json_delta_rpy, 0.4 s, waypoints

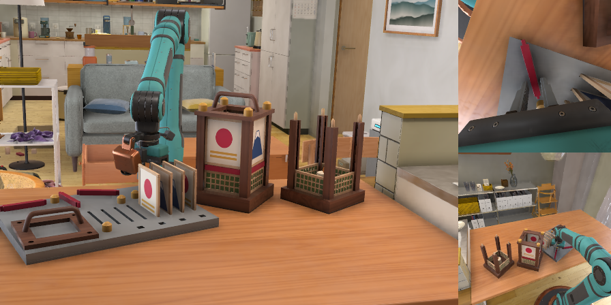R 380 -179 43, 0 0 -100, 81 59 0, 25. Camera 1846 -696 519, -86 45 -24, 46 89 3

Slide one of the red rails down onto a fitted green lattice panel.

{"arm": {"position": {"x": 0.4, "y": 0.0, "z": 0.3}, "grip": 0.00}}
